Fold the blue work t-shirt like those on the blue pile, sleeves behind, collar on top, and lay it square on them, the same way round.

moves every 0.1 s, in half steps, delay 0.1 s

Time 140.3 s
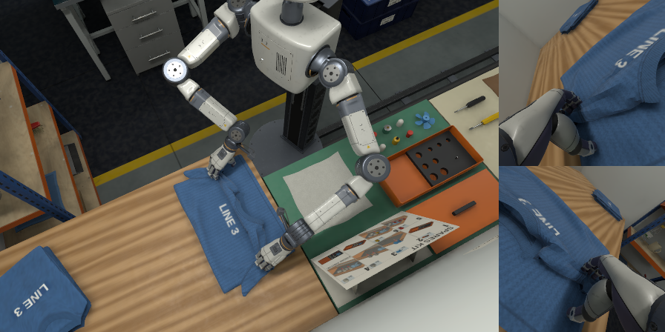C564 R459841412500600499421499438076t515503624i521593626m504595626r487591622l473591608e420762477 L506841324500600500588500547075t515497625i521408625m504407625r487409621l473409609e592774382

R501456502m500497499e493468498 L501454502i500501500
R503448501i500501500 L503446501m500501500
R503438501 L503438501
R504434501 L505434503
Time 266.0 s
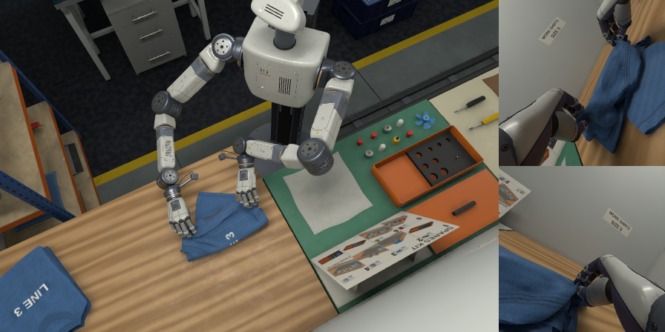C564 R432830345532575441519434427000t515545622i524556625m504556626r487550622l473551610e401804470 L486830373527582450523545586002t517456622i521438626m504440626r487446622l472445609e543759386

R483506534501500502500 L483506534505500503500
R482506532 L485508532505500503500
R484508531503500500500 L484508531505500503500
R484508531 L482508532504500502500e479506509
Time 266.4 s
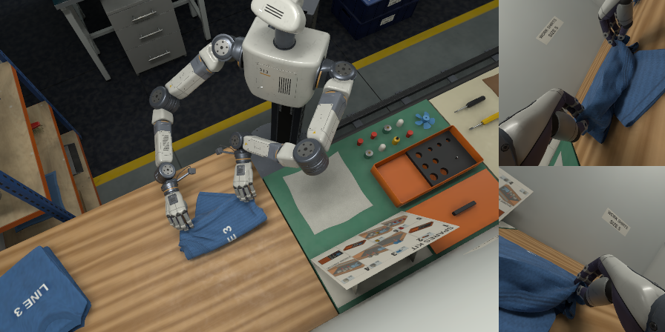C564 R428831351531575442520435427000t515545622i524556625m504556626r487550622l473551610e398804476 L483831380525585453522542588002t517456622i521438626m504440626r487446622l472445609e539761387

R482506532 L482506532504500502500
R482508532501500502500 L482506532505500503500
R482508532 L482508532507500502500e491526505
R482508532 L484508531507500502500e494538505
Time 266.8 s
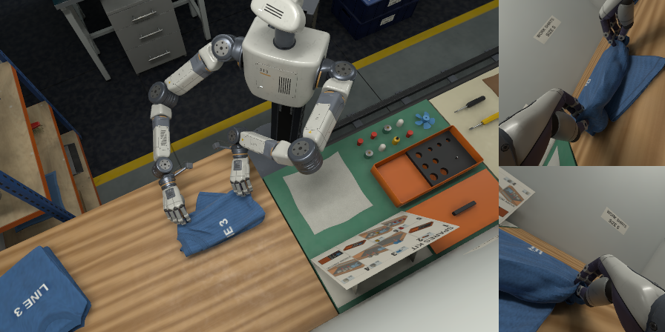C564 R425833358530576443520436426000t515545622i524556625m504556626r487550622l473551610e396805482 L479833386523587456521540589002t517456622i521438626m504440626r487446622l472445609e535763389

R482506532503500500500 L484508531505500503500e498546504
R482504532504500502500 L484504531505500503500e501548504
R484502531505500503500 L484502531508502504500e499540506
R484504531505500503500 L484500531509500505500
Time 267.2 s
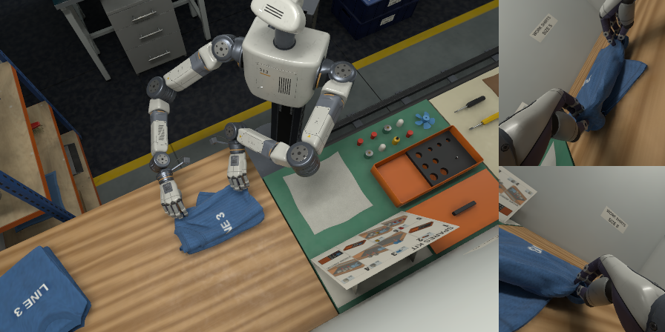C564 R421834364530577444521437425000t515545622i524556625m504556626r487550622l473551610e394804488 L475834393522589460521536591002t517456622i521438626m504440626r487446622l472445609e534772390

R484502531507500502500 L484500531509500505500
R484502531507498502500 L484502531508500504500
R484500531505498503500 L484502531508500504500
R484502531505500503500 L484502531509500505500
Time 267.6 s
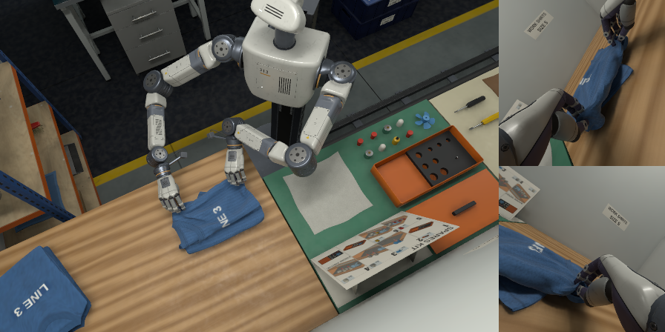C564 R418834370528580447522441422000t515545622i524556625m504556626r487550622l473551610e391800493 L472834399519592465520531593002t517456622i521438626m504441626r487446622l472445609e533776392

R484500531507500502500 L485502530509500505500
R482500529507500502500 L485502530509500505500e488502507
R482502529505500503500 L485502530509500505500e485502510
R484502531505500503500 L482500529509500505500e487508510
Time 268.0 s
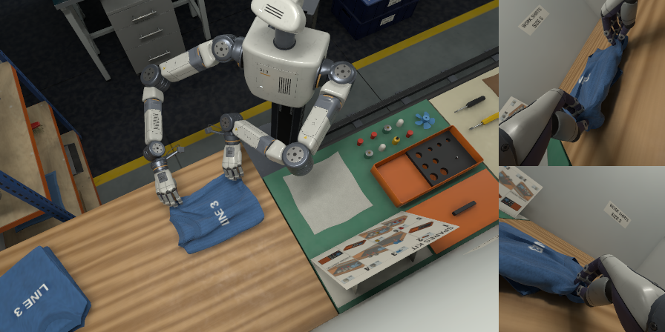C564 R415835376527583451523445420000t516545622i524556625m504556626r487550622l473551610e388796498 L469835405516595471519526595002t517456622i521438626m504441626r487446622l472445609e530778393

R484502531505500503500 L482502529509500505500e489512509
R487502526505500503500 L487502526507500505500e491510507
R489504522504500502500 L489502522505502503500e492510506
R489500519504500502500 L491500520505502503500
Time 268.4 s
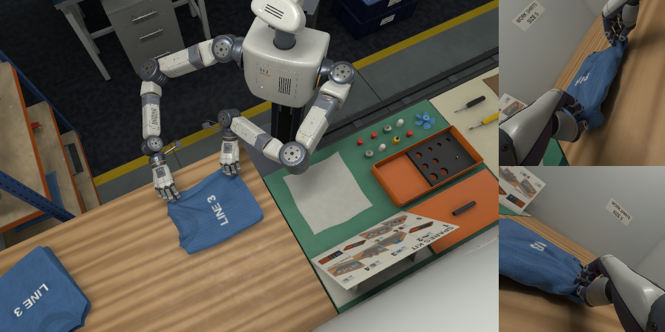C564 R411835383525585454525448418000t516545622i524556625m504556626r487550622l473551610e386792504 L466835411512597477518521596002t518456622i521438626m504441626r487446622l472445609e528780395

R489502519 L489502519507500502500
R489502519504500502500 L489502519507500502500t501476488
R489502519e496484514 L491504517505500503500
R494500512 L494502512
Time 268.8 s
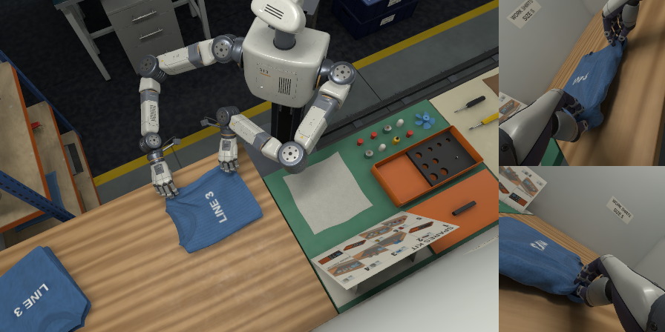C564 R409836386524586456525450417000t515545622i524556625m504556626r487550622l473551610e386791506 L464835415511597481518517597002t518456622i521438626m504441626r487446622l472445609e527781396

R497500505 L497500505501500502500
hold
L500500500
hold
hold
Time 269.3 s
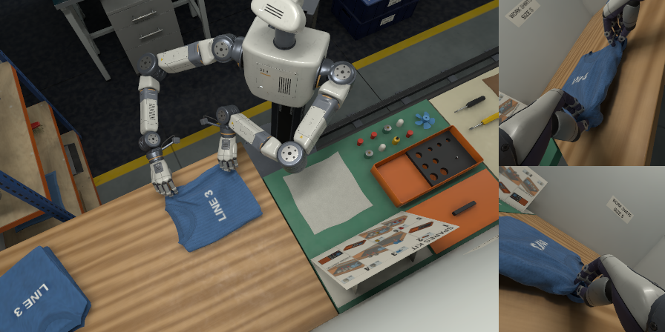C564 R409836387524587456525451417000t515545622i524556625m504556626r487550622l473551610e385790507 L463836416510598481518517597002t518456622i521438626m504441626r487446622l472445609e526782397

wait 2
R498504501 L498504501
R497508502 L498508504e501516504
R498512504 L498510504
R498510504 L498510504
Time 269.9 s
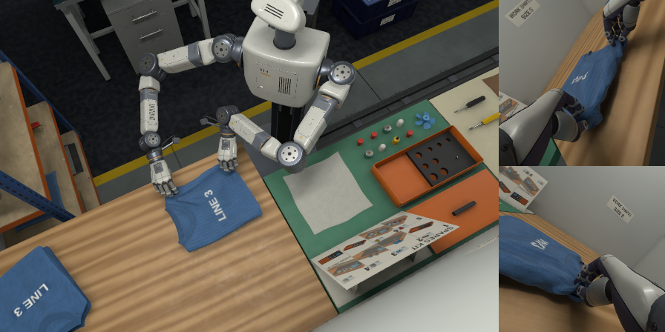C564 R409837387524587456525451417000t516545622i524556625m504556626r487550622l473551610e386790508 L463837416510598481518517597002t518456622i521438626m504441626r487446622l472445609e526783397

R498512504 L498510504
R498510504 L498510504
R498508501t502514493i496490495m501495497r500505501l499505500 L500508503t500486493i500514495m500505497r500497500l500496500
Rt500495500i497503499m500506499r500514501l499514501 Lt498504500i500502498m500497499r500489500l500491500
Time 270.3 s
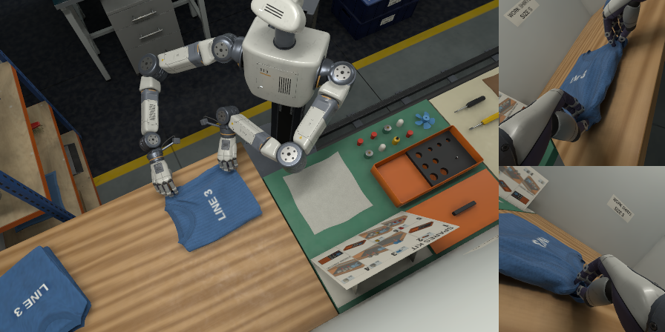C564 R408839388524587456525451417000t515545622i524556625m504556626r487550622l473552609e386791508 L462838417510598481518517597002t518456622i521438626m504441626r487446622l472445609e526785398

Rt500481502i499512500m500511499r500516500l499518500 Lt497517502i500494499m500491499r501491499l501490500
Rt500478503i499513500m500512500r501511499l501513499 L500500500t497519502i500493500m500490500r501488500l500492500
Rt500483502r500508499 Lt498518502i500492501l500492500
Rt500494500i499503500l501503500 Lt500507500i500497500m500498500l500494500
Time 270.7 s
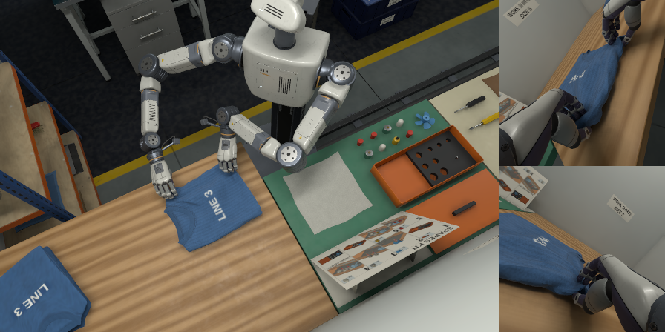C564 R408839388524587456525451417026t515527624i521568625m504568625r488566622l472569609e386792508 L462839417510598481518517597027t515473624i521432625m504432625r488433621l472433609e526785398

Rt500499500l500502500 Lt500501500
Lt500498500i500501500
hold
Lt500499500
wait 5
Rt500494500i500506500m500506500r500506500l500506500 Lt500506500i500494500m500494500r500494500l500494500
R500498503 L498498501
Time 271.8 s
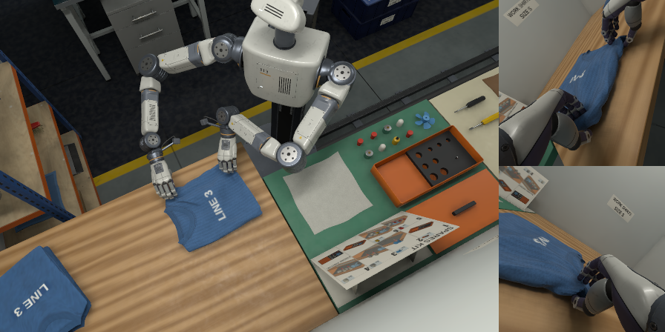C564 R408839388524587456525451417033t515523624i521571625m504571625r487572621l472573609e386792508 L462839417510598481518517597033t515477624i521429626m504429625r488429622l472427609e526785398

R498496504m500504500 L500498503
R497496505 L498496504
R497496505 L499498506
R498496504 L498496504
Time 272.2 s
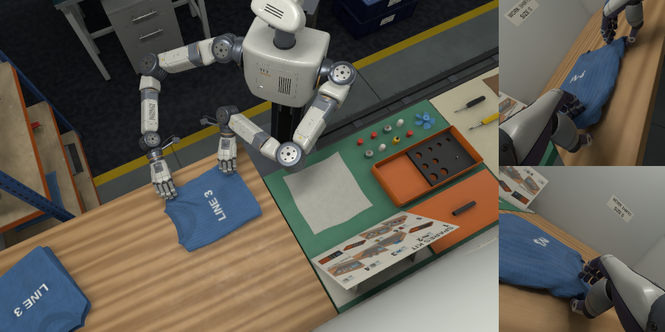C564 R408838389524587456525451417042t515518624i521575625m504575625r487576621l472578609e386791509 L462838418510598481518517597042t515482624i521425626m504425625r488425622l472423609e525785398

R498494504501500502500 L498494504
R498482504507504505500 L498482504505504503500
R498468507510506510500 L501470504509510508500e522500485
R498458507512508511500 L502462503510512510500e528502483
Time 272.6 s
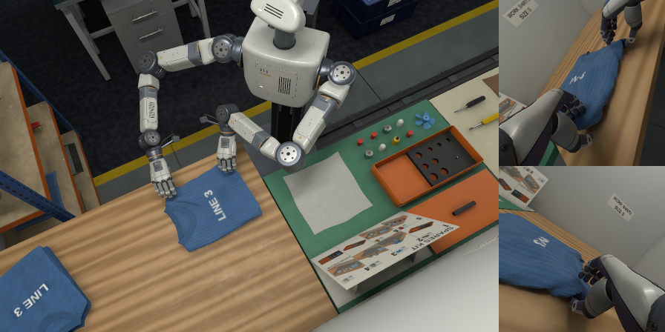C564 R407836390521588458525453415042t515518624i521575625m504575625r487576621l472578609e385789509 L462836419508598483519515597042t515482624i521425626m504425625r488425622l472423609e525785398

R499460508513508513500 L502462503509512511500e526496482
R498460507513508513500 L501462504509512511500e525484480
R496462508514508512500t500494500i500506500m500506500r500506500l500506500 L503462500510514510500t500506500i500494500m500494500r500494500l500494500e527468476
R499458508513512507500t500491500i500509500m500509500r500509500l500508500 L512456486509518505500t500509500i500491500m500491500r500491500l501493500e539454469
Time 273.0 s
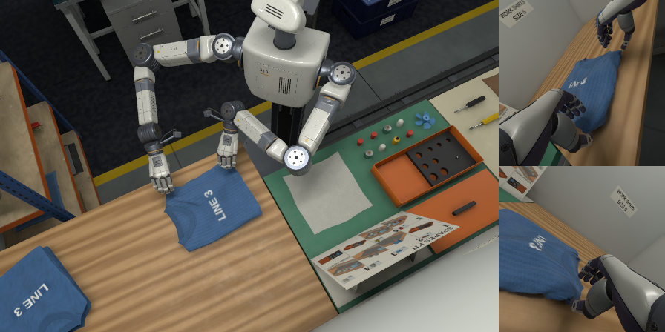C564 R406828392511593465524463410043t515518624i521575625m504575625r487576621l472578609e382778509 L462828420499599489527510596043t515482624i521425626m504424625r488424622l472422609e531783395

R502458509514518504500 L522452470507522499500e553432461
R502456509512520503500l500503500 L527450460506524498500l500496500e564434462
R501454507511522501500l500502500 L529448456506524498500e571446467
R501454507513520500500 L529450459506524498500e576462470
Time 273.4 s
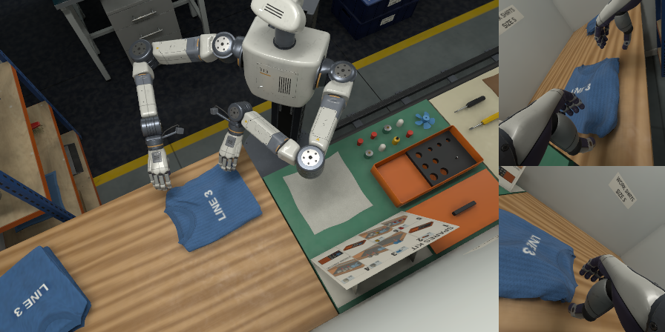C564 R406820394504596472514472405059t515509624i521584625m504584625r487585621l472586609e382774510 L466819414498600494541506591060t515490624i521416626m504416625r488416622l473414609e540772388

R502456509513520500500 L529450459506526498500e574462477
R502456509514520502500 L528450458505526496500e572466481
R502458509512520503500e497486487 L529452456505524496500e576472486
R503468508511518501500 L533462451503522498500e578492489
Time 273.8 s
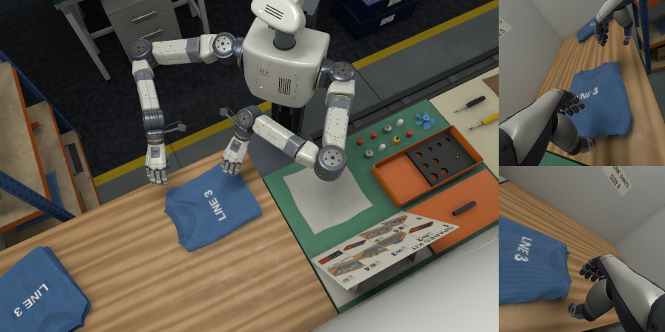C564 R406811396500598480501480402060t515509624i521584625m504584625r487585621l472587609e381772509 L472809406499600498556502583060t515491624i521416626m504416625r488416622l473413609e555764383

R502478506510516500500 L538476442503522500500e585506494
R502492506510516497500 L541488436502520499500
R501492504510514497500 L540488435500520500500
R502490503512514498500 L537484435500520500500
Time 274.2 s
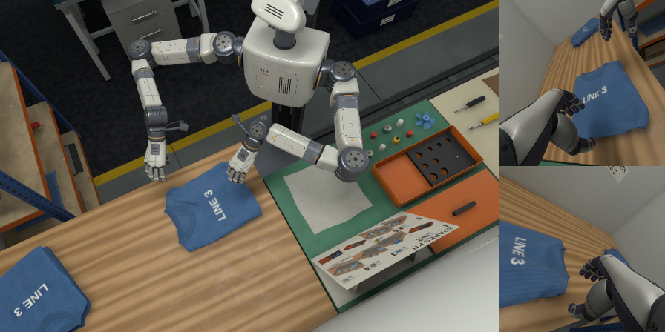C564 R407807398499599488488488401060t515509624i521584625m504584625r487585621l472587609e381770505 L480804393500600500569500572060t515491624i521416626m504416625r488416622l473413609e575764381

R504488505510514500500 L539484436500520500500
R502488506510516500500 L540484438500520500500
R502490506510516497500 L541486436500520500500
R501490504510514497500 L540486435500520500500
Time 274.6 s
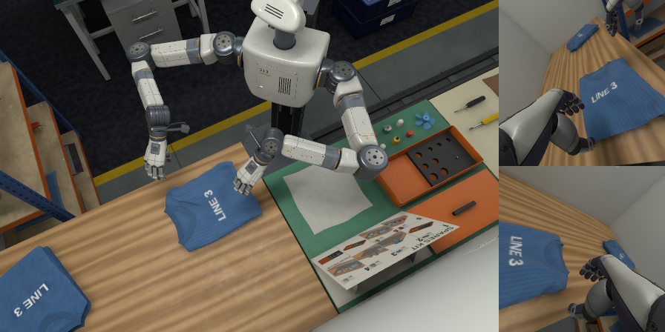C564 R407805399499600495479494402060t515509624i521584625m504584625r487585621l472587609e381770502 L487801382500600500578500563060t515491624i521416626m504416625r488416622l473413609e586764383

R501492504509514498500 L537486440500518500500
L525490460498512501500
R501498502503504500500
hold
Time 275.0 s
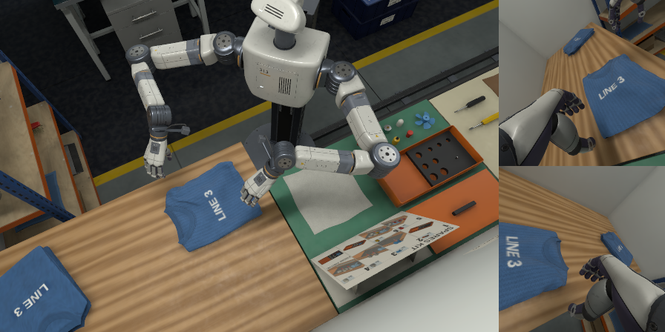C564 R407804400500600499471499404060t515509624i521584625m504584625r487585621l472587609e381769499 L493799372500600500584500555060t515491624i521416626m504416625r488416622l473413610e596764385

hold
R500500500
hold
hold
B500500506
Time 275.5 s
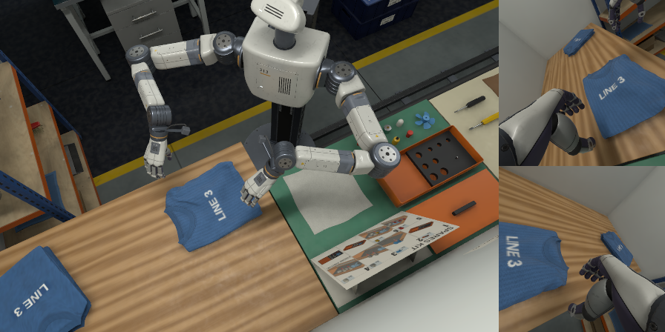C564 R407804400500600500471500404060t515509624i521584625m504584625r487585621l472587609e381769499 L493799372500600499584501555060t515491624i521416626m504416625r488416622l473413610e596764385

L500500500 B500500515
B500500527
B500500537
B500500548
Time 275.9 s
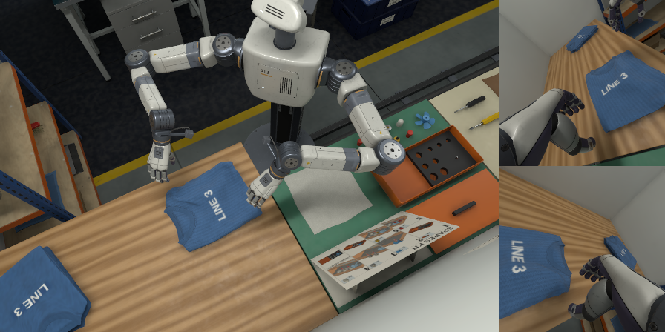C564 R413804394500600500476500403060t515509624i521584625m504584625r487585621l472587609e382769493 L500799371500600499581501559060t515491624i521416626m504416625r488416622l473413610e601764388

B500500557
B500500565
B500500570
B500500577
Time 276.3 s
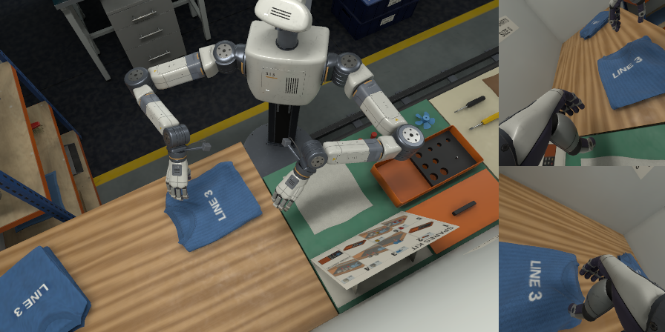C564 R433804376500600500493500400060t515509624i521584625m504584625r487585621l472587609e385769471 L523799368500600499570501572060t515491624i521416626m504416625r488416622l473413610e618764401

B500500581
B500500582
B500500584
B500500582
